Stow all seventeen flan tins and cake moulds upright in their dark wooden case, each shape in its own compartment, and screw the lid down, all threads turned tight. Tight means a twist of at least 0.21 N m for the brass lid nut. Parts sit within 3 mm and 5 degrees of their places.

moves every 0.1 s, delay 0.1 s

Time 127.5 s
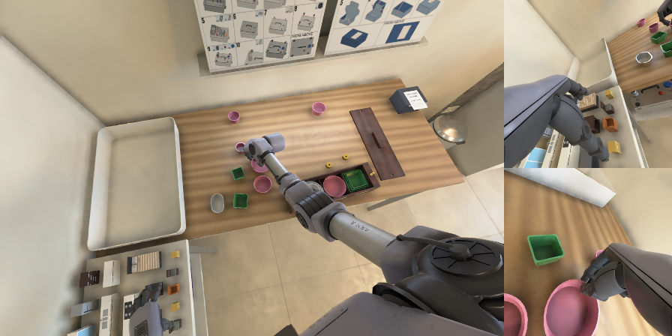C567 R501723355510599494417512554000t515539625i521554625m505553626r489541566l473537559e543641278 L433682215493599511551512415096t515512623i526395624m505394625r484394622l460398603e500625128 E469568

R500498499t504529485i499487493m500487491r500500497l500500498
R501488499500499500500t506539475i498481489m500481487
R503475499500498500500t506537477r500500497l500500497
R512464496500497500500i498480490m500482489r500500497
R522459492499497500500t506536479l500500498
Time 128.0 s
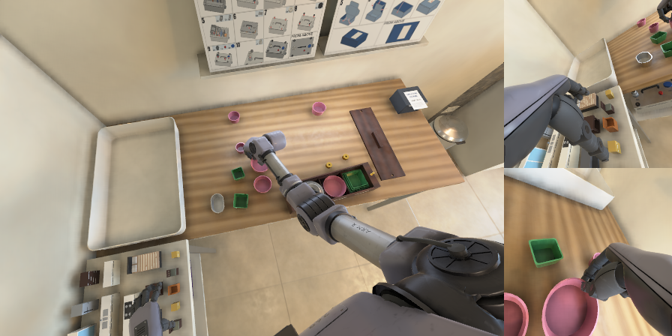C567 R502716355510599494416511553000t515543623i521553625m505551624r489541562l473537556e547644273 L433682215493599511552512415096t515512623i526395624m505394625r484394622l460398603e500625128 E469568

R537464486499496500500r500500497l500500498
R548472482499494500500
R556483479499493499500r500501497l500501498
R557491478499492500500
R559497478499491500500
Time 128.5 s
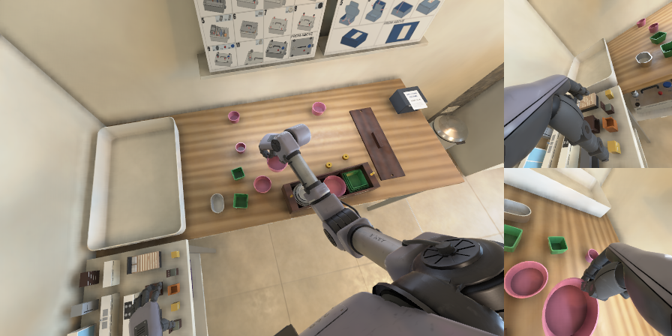C567 R521701348511599495412512546000t515543623i521553625m505551624r488541558l473538554e566648266 L433682215494599511552512415096t515512623i526395624m505394625r484394622l460398603e500625128 E469568

R559500478499491500500r500501499l500501498
R560500478499492500500
R560500478499492500500
R560501478499493500500
R558501478499494501500
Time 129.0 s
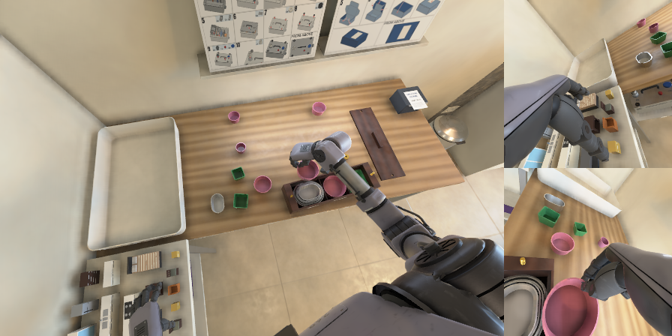C567 R552700336512599497406512532000t515543623i521553625m505551624r488542556l472539551e604639260 L433682215494599511551512415096t515512623i526395624m505394625r484394622l460398603e500625128 E469568

R556502478499495501500
R550503482499496500500
R537504487
R524505492500499500500
R512504495499499500500
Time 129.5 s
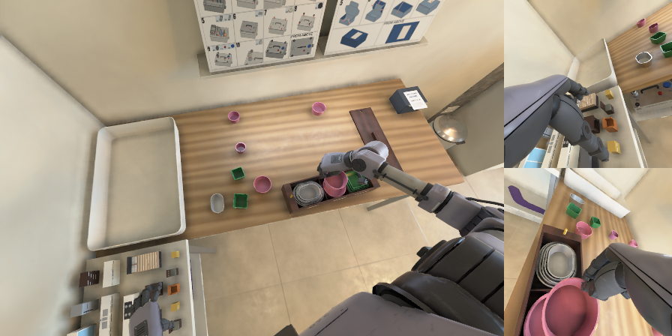C567 R578701326512599497404512524000t515543623i521553625m505551624r488542556l472539551e631614261 L434682215494599511551512415096t515512623i526395624m505394625r484394622l460398603e500625128 E469568

R506503497
hold
R500500500500500500500
hold
hold
hold
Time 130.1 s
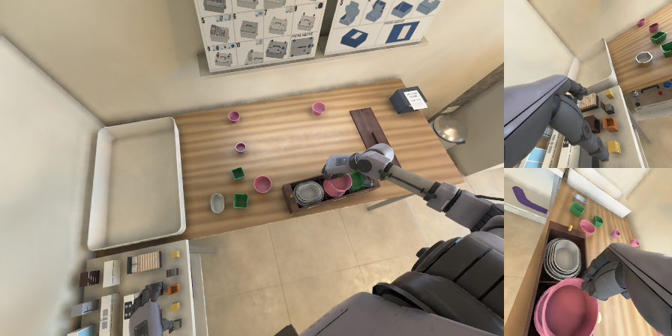C567 R582703324512599496403512523000t515543623i521553625m505551624r488542556l472539551e633611261 L433682215493599511551512415096t515512623i526395624m505394625r484394622l460398603e500625128 E469568

R502506500501500504500
R503513500502500507500
R503518500501500507500
R501520500501500505500
R500521501
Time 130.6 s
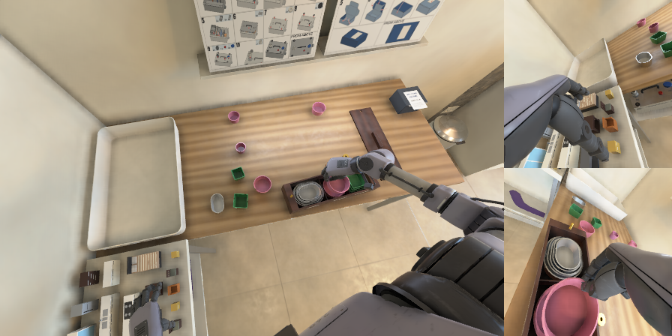C567 R582710324503600498403503523000t515543623i521553625m505551624r488542556l472539551e630616260 L433682215493599511552512415096t515512623i526395624m505394625r484394622l460398603e500625128 E469568

R500521500
R500517501500500500500
R500512500i498479489l500501500
hold
R500502500
